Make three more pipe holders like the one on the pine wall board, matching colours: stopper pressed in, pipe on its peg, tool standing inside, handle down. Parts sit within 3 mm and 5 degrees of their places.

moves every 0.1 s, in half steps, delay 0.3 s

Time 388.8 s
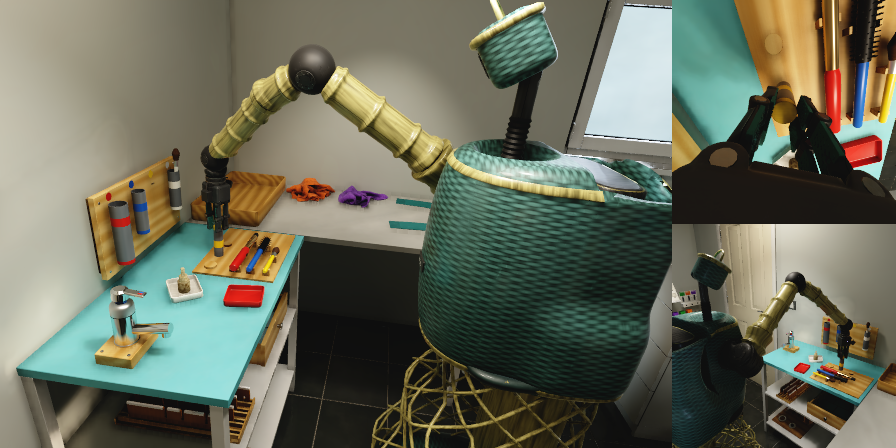C524 R409653576500600500580500440027e485521521

hold
R501500502
hold
R500500500
hold
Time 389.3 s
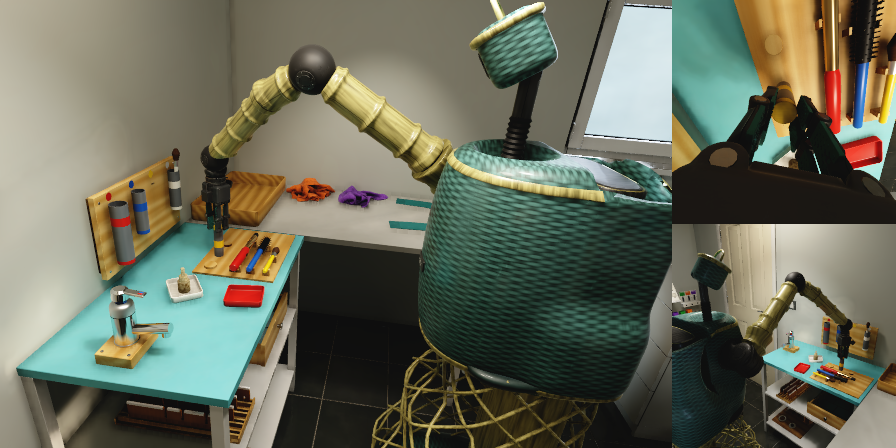C524 R409653576500600500580500441027e485521520

hold
R500498500498500501525
hold
hold
R501500497
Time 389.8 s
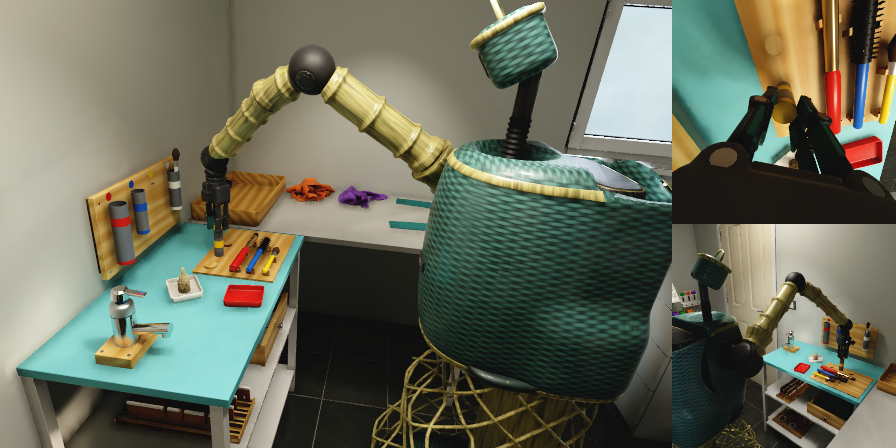C524 R409653576500600501580500441027e485521520

hold
hold
hold
hold
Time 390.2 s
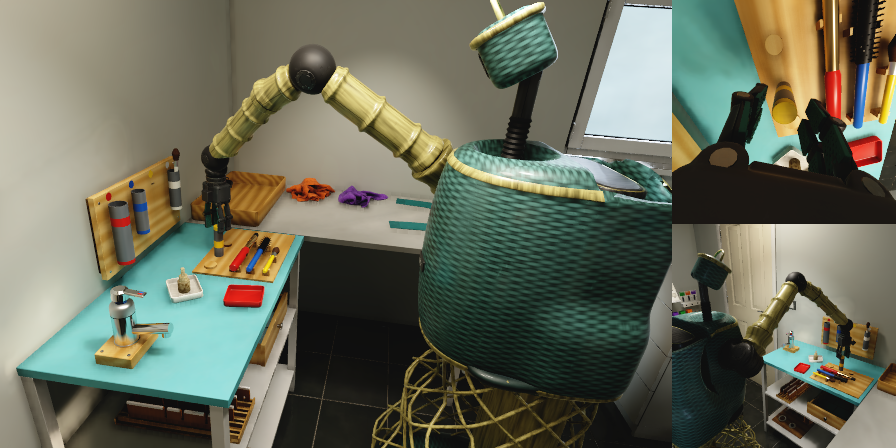C524 R409653576500600500580500441052e485521521

hold
hold
hold
hold
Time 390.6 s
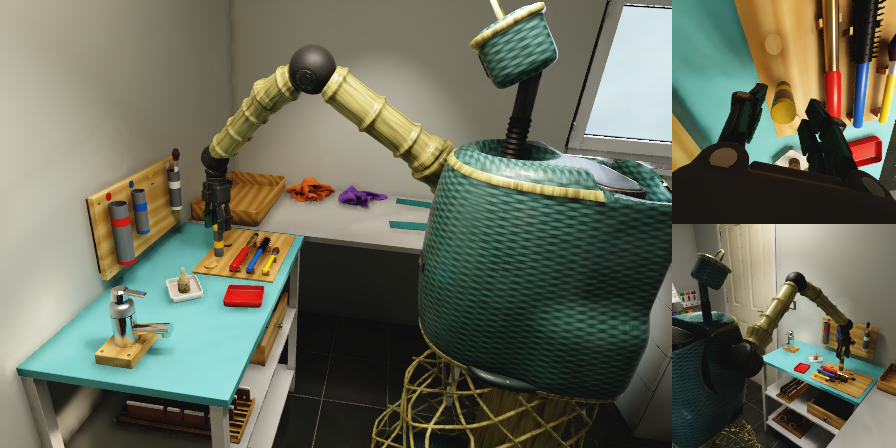C524 R409653576500600500580500441052e485521521

hold
hold
hold
R504476498501498526500
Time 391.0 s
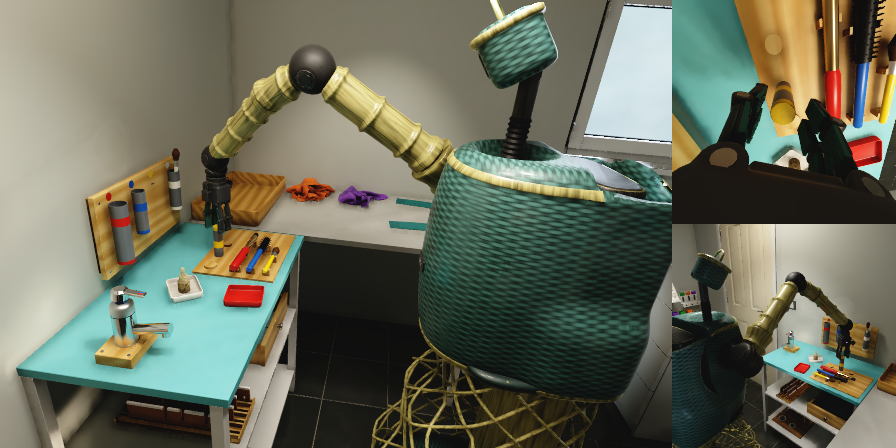C524 R409653576500600500580500441052e485521521

R508454498501496550500
R515452500497502552500e582404579
R513472500493510538500e567436595
R504490500490512531500e564456620
R504490500487512530500e567468641
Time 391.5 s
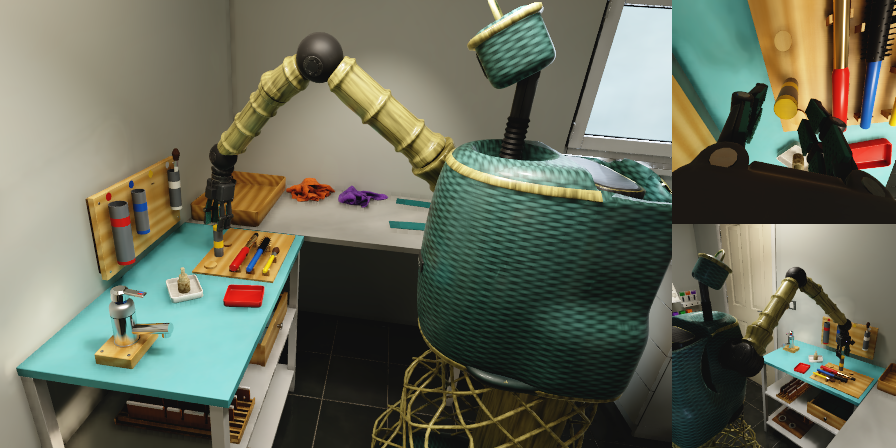C524 R409649576482598500580514442052e493510527

R512490501485514525500e561484637
R511492499485514520500
R504500500483514516500
R505500502482516515500
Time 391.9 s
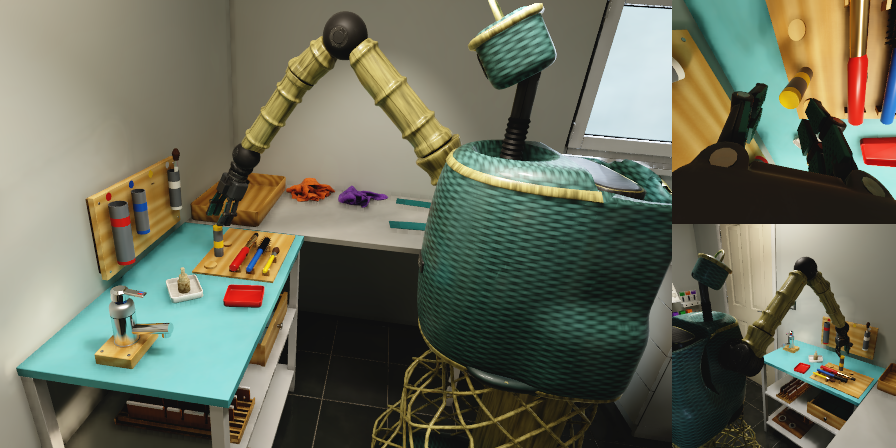C524 R411645576458591496569530435052e507500550

R508500503483516516500
R509500500483516516500
R505502502483516516500e564570640
R504504500483514516500
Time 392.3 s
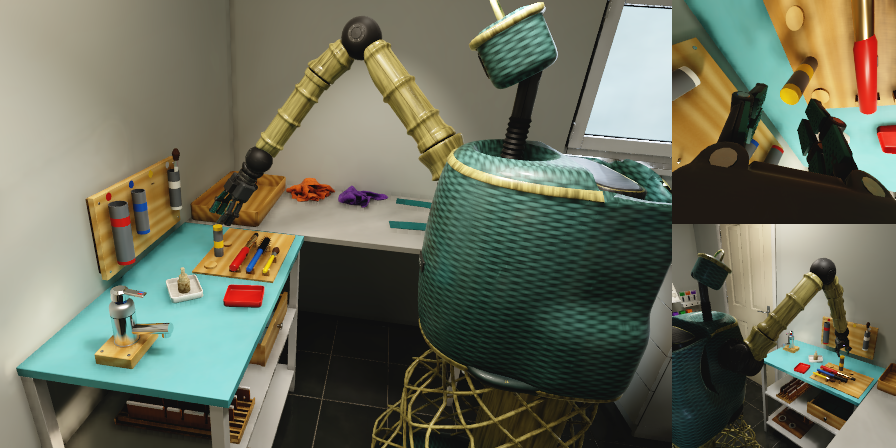C524 R412645576446584492557530424052e518502578

R504504500484514518500e558586617
R507502501483516516500
R506504499483516516497e550596596
R506510499483516521497e551616598
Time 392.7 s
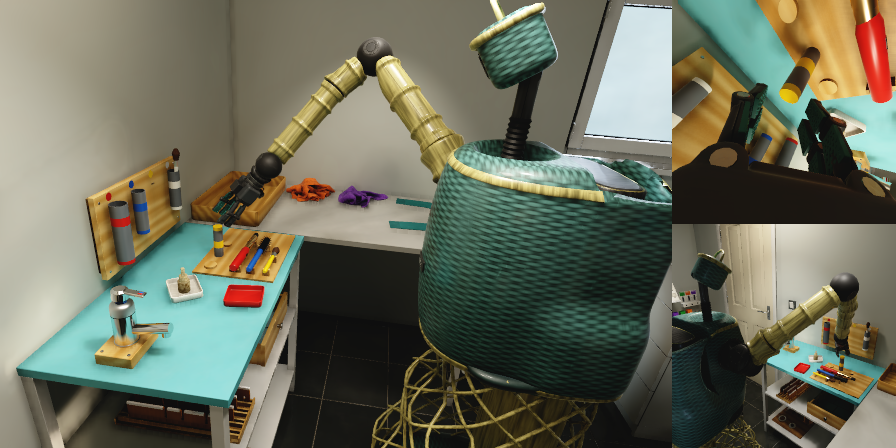C524 R414645576435575490545527415052e532516608

R504514500483518525500e550630591
R505514502484518527500e544630577
R505514502485518529500e536620560
R504518498485518531500e525610546
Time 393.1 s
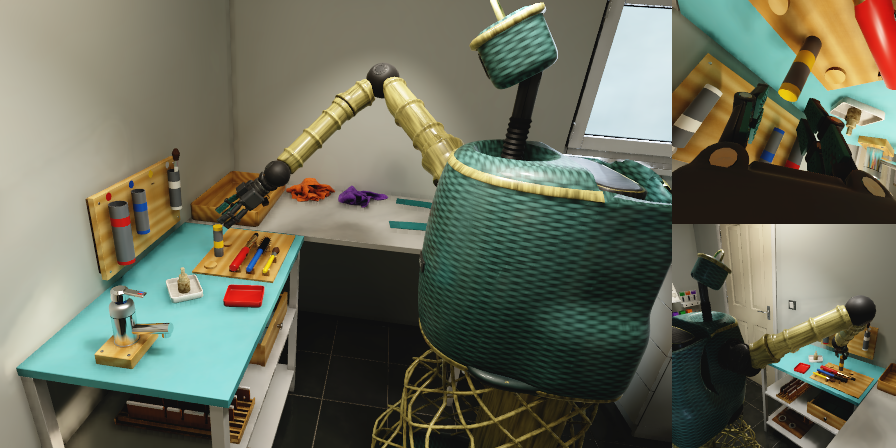C524 R415647576425565490531521407049e542536628

R503526497487520534500e504596527
R501530497486520537500e480574509
R500534496486522542500e455554494
R501538493484526547500e416540470
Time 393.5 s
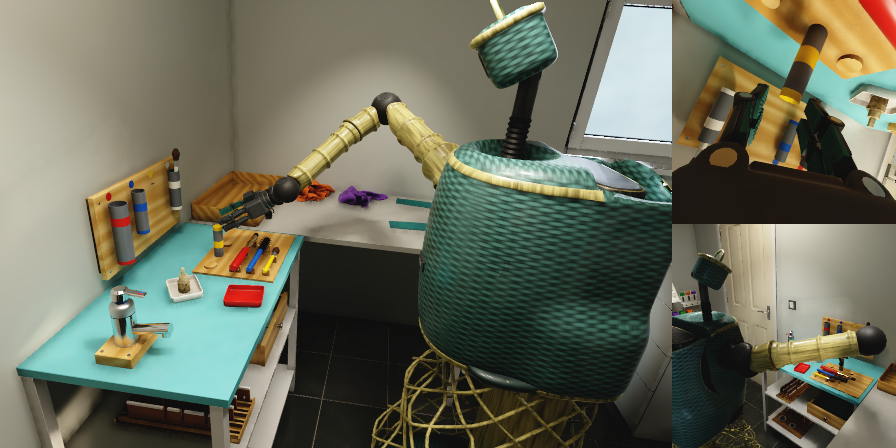C524 R416650576412547495513514402049e549560641

R501536488486522542500e411528464
R499522489494510525500e442516474
hold
hold
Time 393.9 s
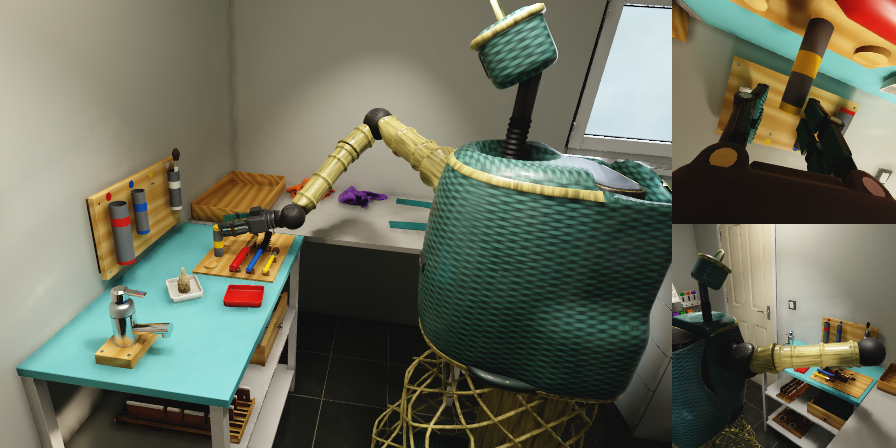C524 R416656576402519508493504400049e540572640

hold
hold
hold
R500500496
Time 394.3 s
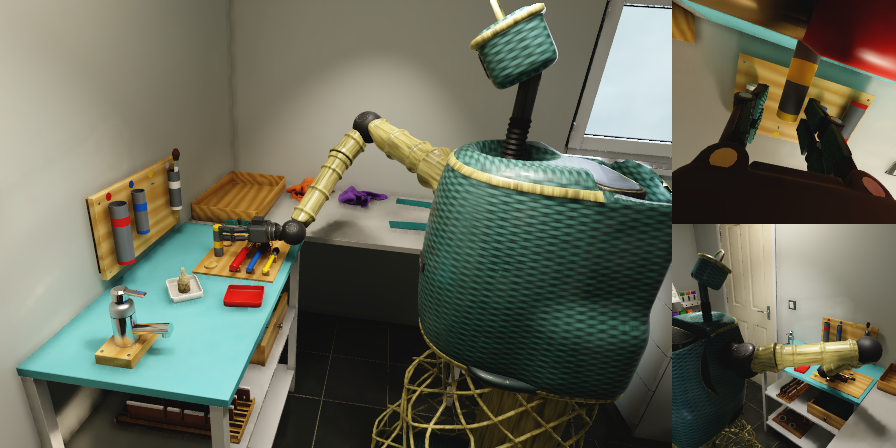C524 R416659576401508512488500401049e533575637

hold
R498500496
hold
hold
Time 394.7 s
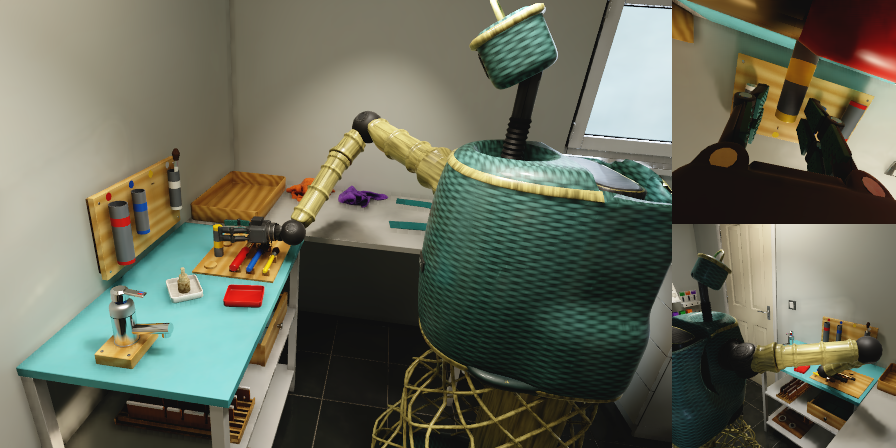C524 R416659575401509512488500401049e533574636

R478500495
R459502492
R466502493
hold
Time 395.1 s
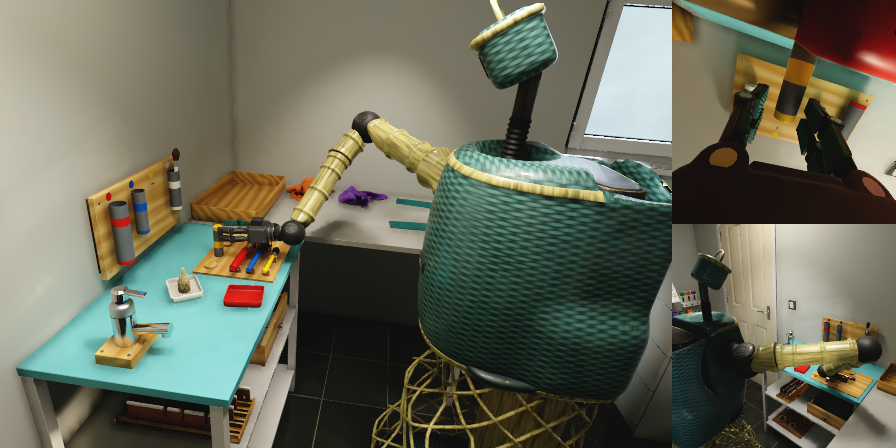C524 R415659575401509512488500401049e532574636

hold
R502498499
hold
hold
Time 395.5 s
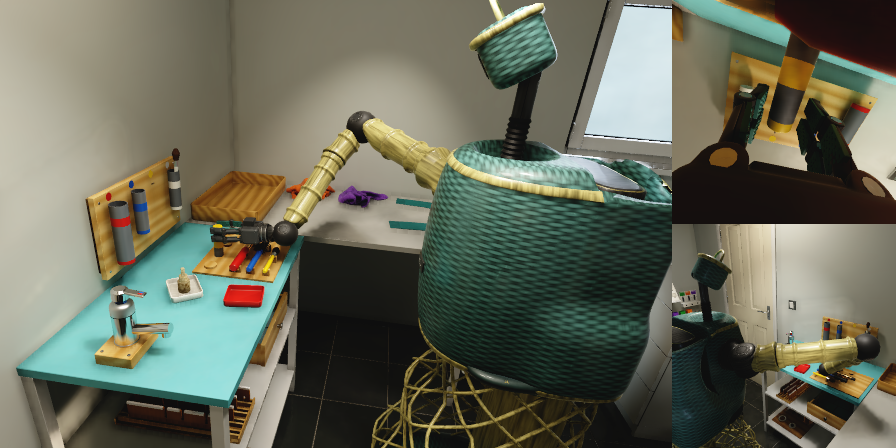C524 R410660574401509512488500401049e528574633

hold
R503498501
hold
hold
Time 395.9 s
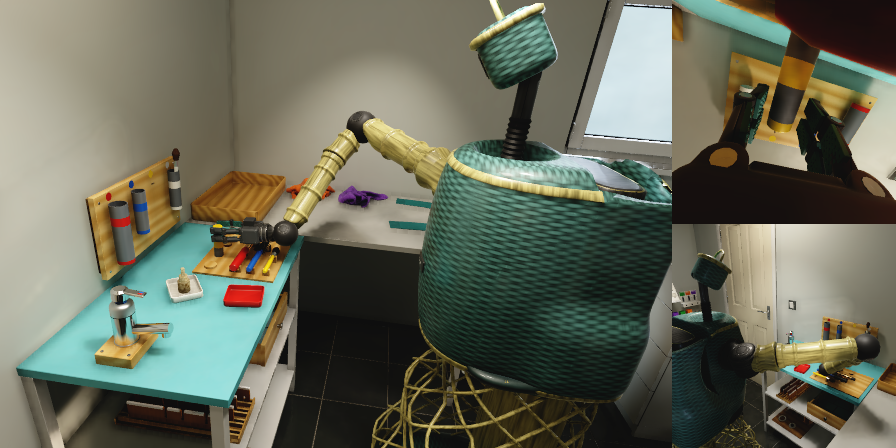C524 R410660574401509512488500401049e528574633

hold
R499500498500500500460
R499500498500500500460
R500498500500500500460
R500498500500500500469
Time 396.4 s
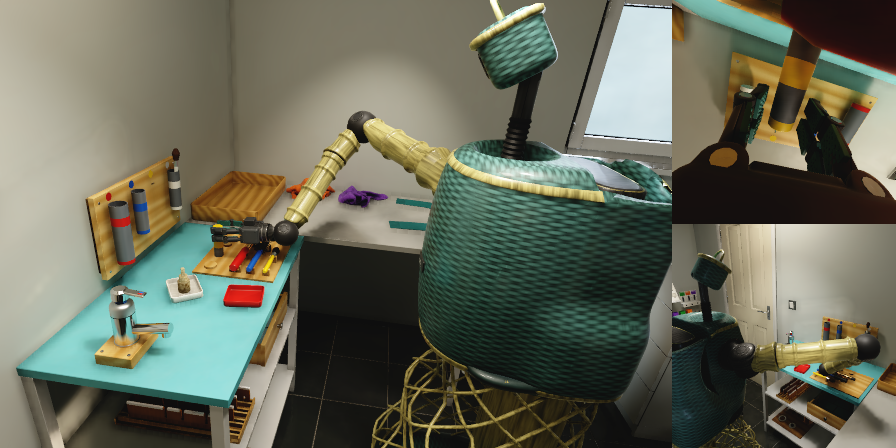C524 R410660574401509512488500401049e528574634

hold
hold
R501486497
R501464497
R497454497511500499500
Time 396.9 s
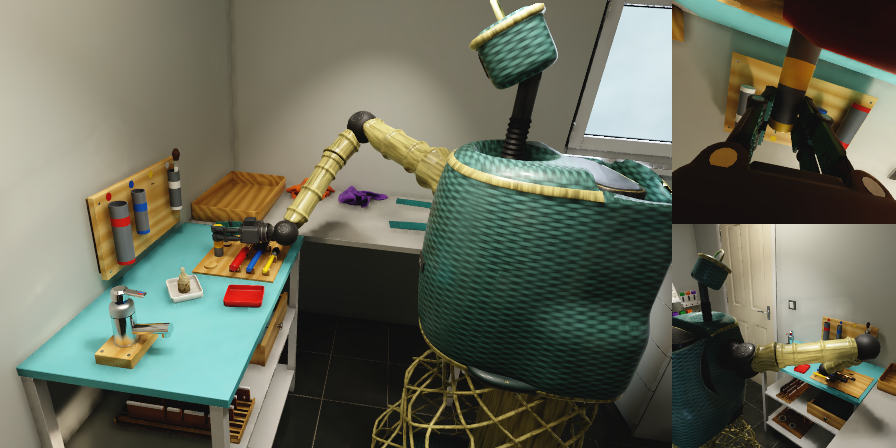C524 R410660574401509512488500401030e528574634

R488460497531498497500
R474474496559496495500e461442463
R463482497583496493500
R459484497595496492500
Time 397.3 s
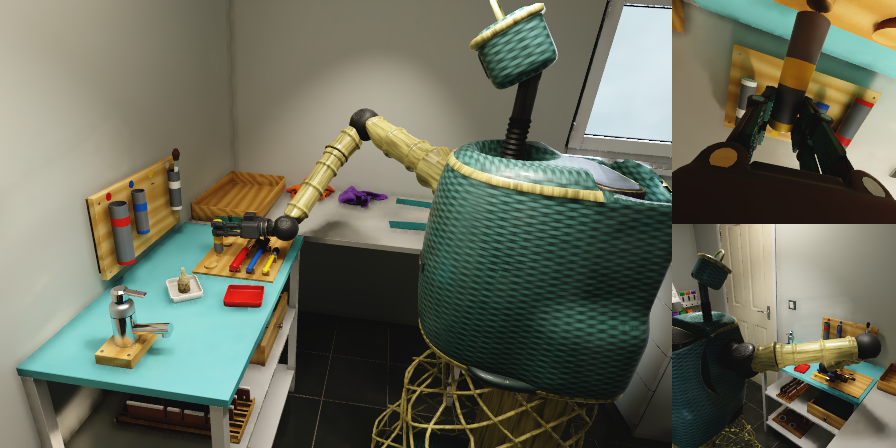C524 R410654574401509512488503401030e530571634

R459484497601496491500
R459482497601496491500e420416398
R458484495601498491500e418418383
R455484494601498491500e420428374
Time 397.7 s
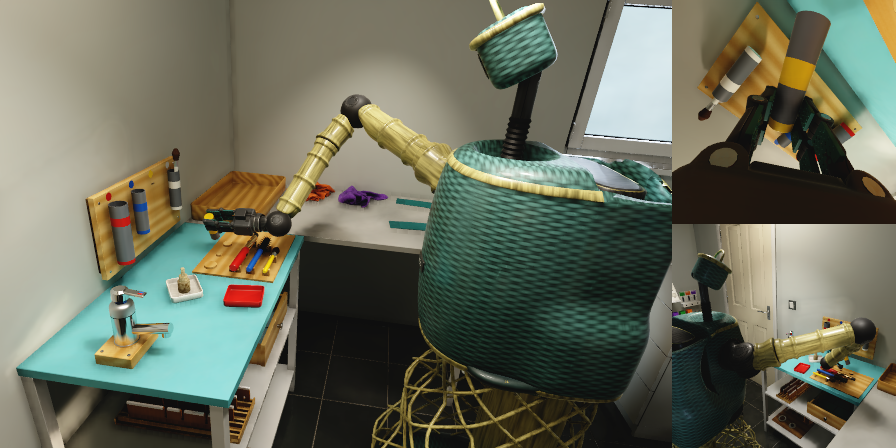C524 R403650574401506512493555417030e519557624

R458486495601500491500e423440366
R459486497601500491500e429448359
R459486497601500491500
R458486495603502490500
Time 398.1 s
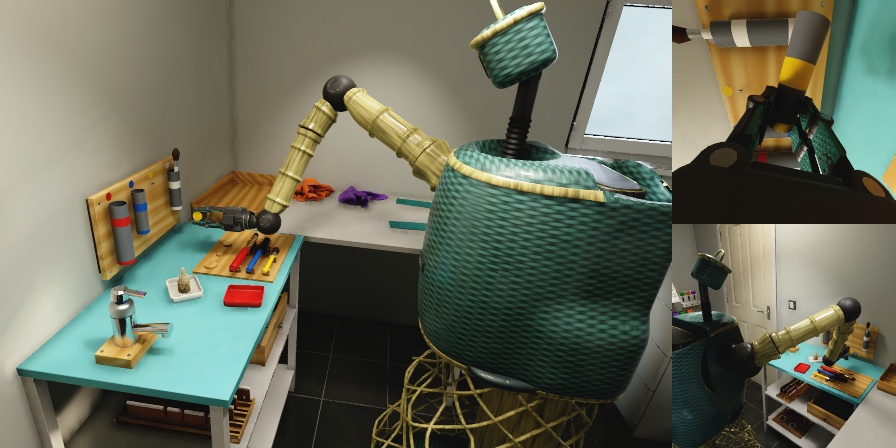C524 R394646574401503512500597477030e503541601

R458486495602504493500
R458486495602506493500
R459488497601506491500e449512341
R461488496597506491500
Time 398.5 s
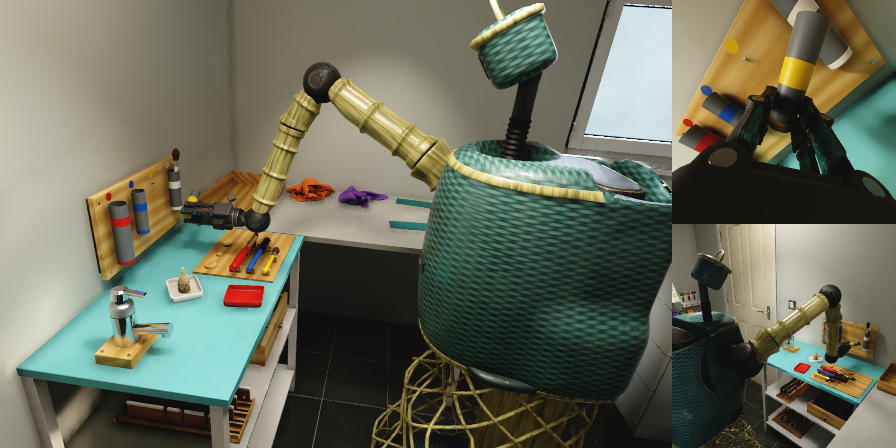C524 R385643574401500511506586550030e489532571

R463488495589504492500
R474494496566504494500
R488498499530504499500
R499500498507502501500
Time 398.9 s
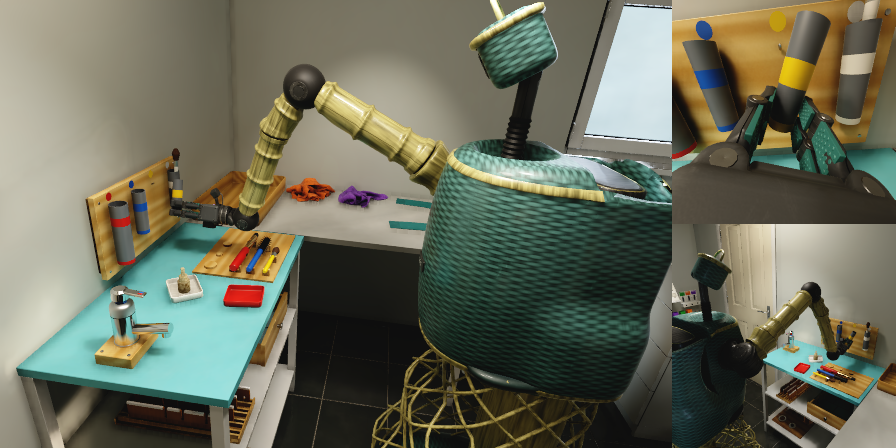C524 R376640573401496512510529595030e479534539

hold
R500500500
hold
hold
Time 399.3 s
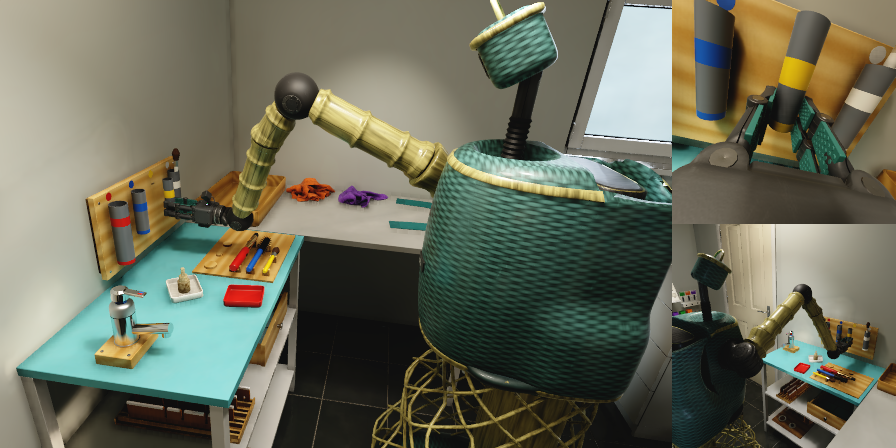C524 R372639573401494512512500599030e476538527

R502502504
hold
hold
hold
R480498505
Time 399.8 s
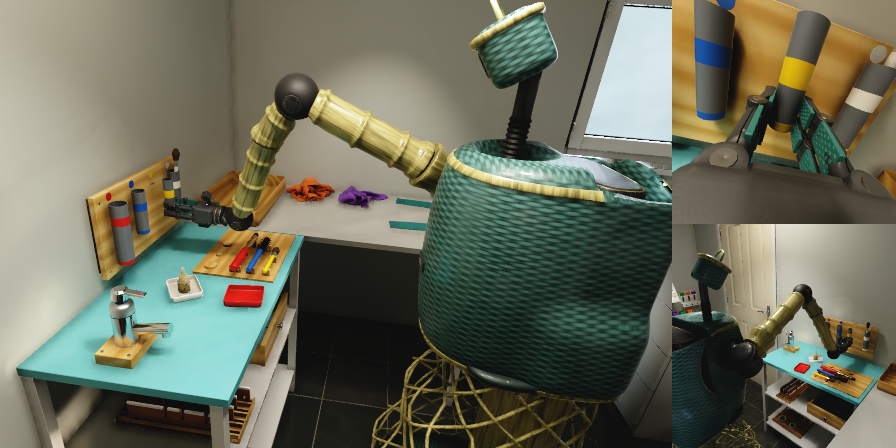C524 R372639573401495512512500599030e476538528

R463498510502500499500
R466500511
R477502506
R483500501
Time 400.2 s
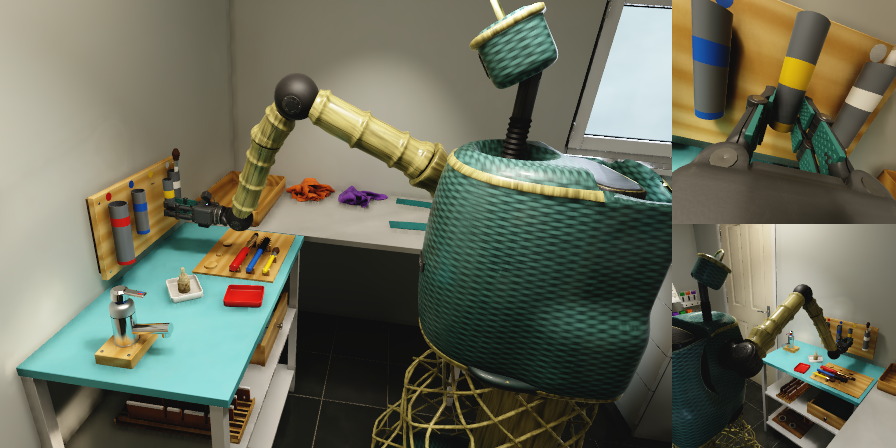C524 R371639573401494512512500599030e475539528

R485502500
R485506500
R487508501
R494504501
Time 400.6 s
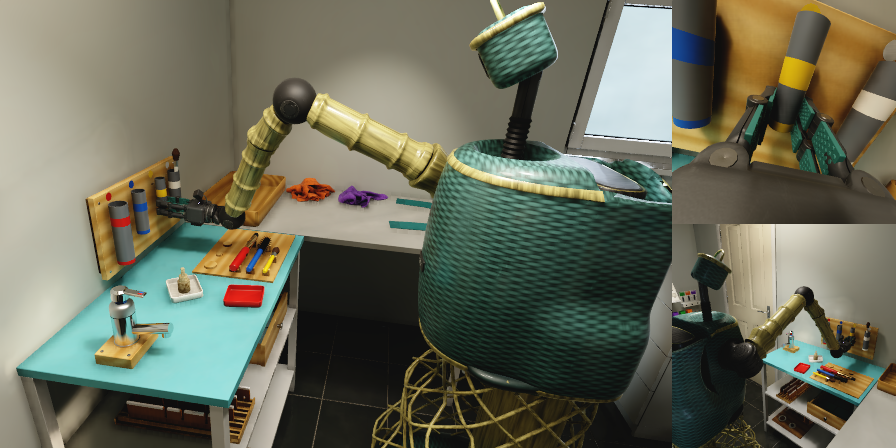C524 R365639575401495512512499599030e474541529

hold
hold
hold
hold
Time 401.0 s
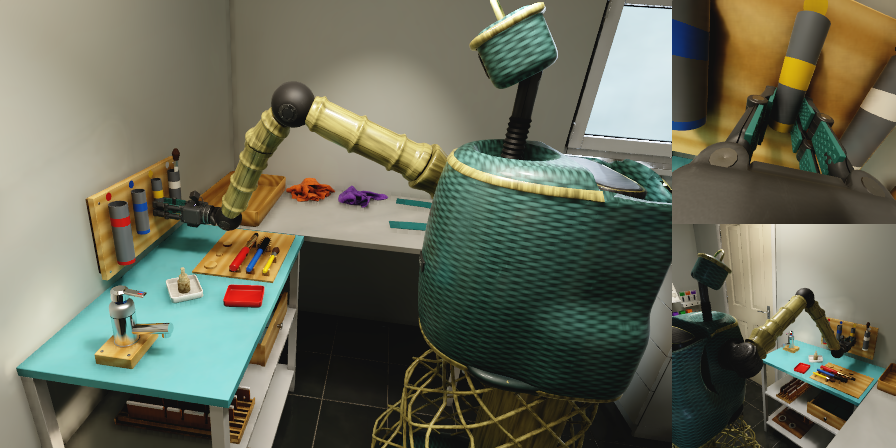C524 R362641576401495512512499599030e474543530

R499498498
R501496497
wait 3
R500500500500500500519
hold
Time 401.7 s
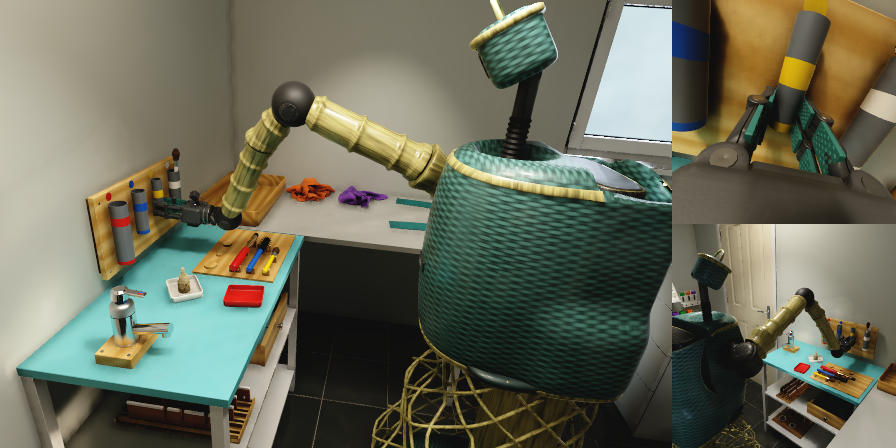C524 R362640575401495512512499599030e474543530

hold
hold
hold
hold
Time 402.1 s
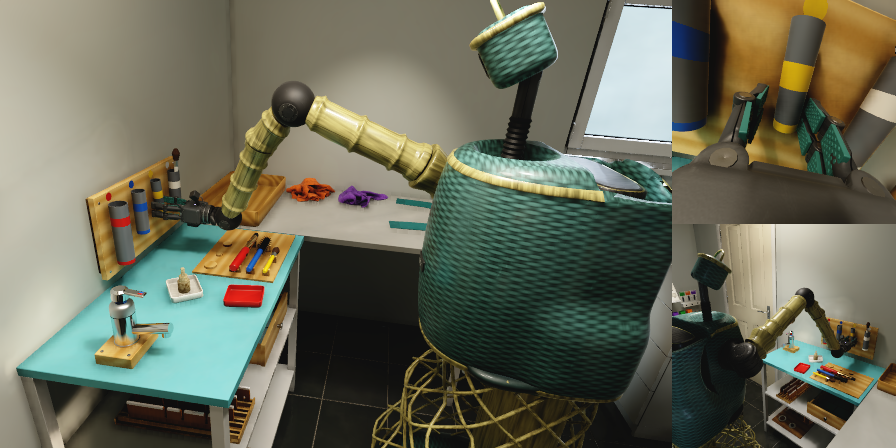C524 R362641575401495512512499599049e474543530

hold
hold
hold
hold
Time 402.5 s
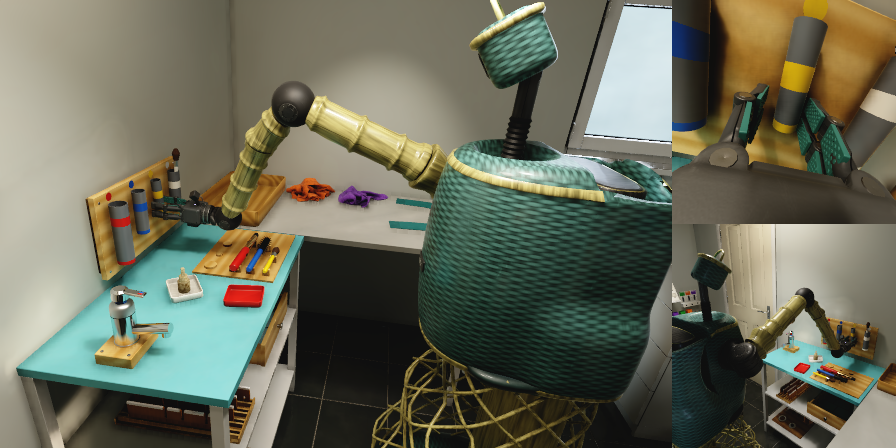C524 R362641575401495512512499599049e474543530

hold
R500498496
R498498492
R499500487
R499500489
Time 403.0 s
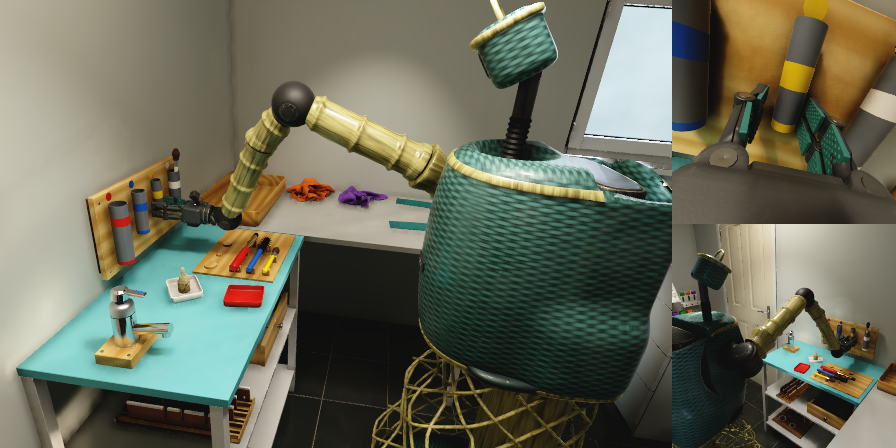C524 R362641575401495512512499599049e474543530

R499500494
hold
R501498506
R503498512
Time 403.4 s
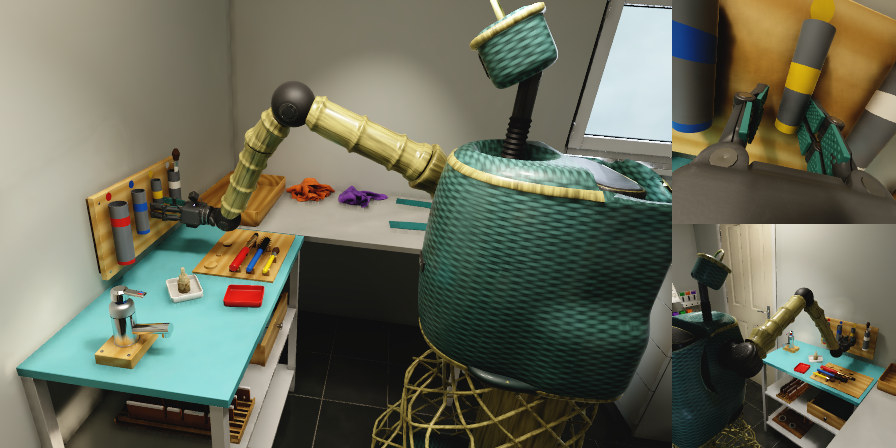C524 R362641573401495512512499599049e474543529

hold
hold
hold
hold
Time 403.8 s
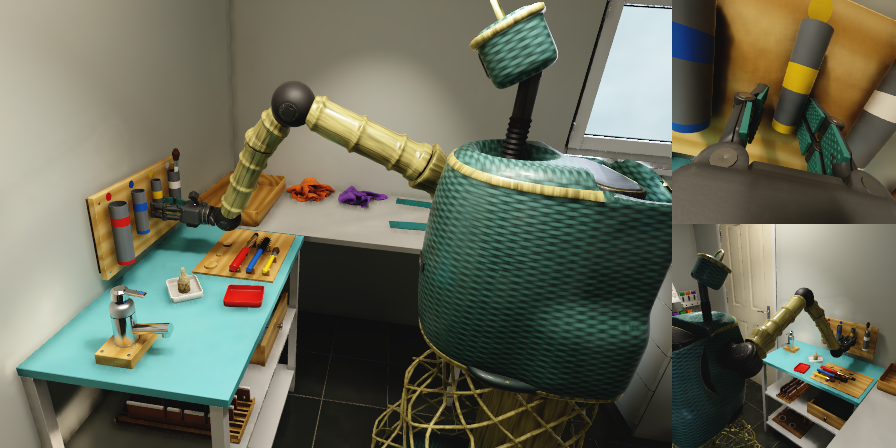C524 R362641575401495512512499599049e474543529

R500500500
R522500499497502497500
R558502498493504494500e514468492
R583506504480508485500e528442503
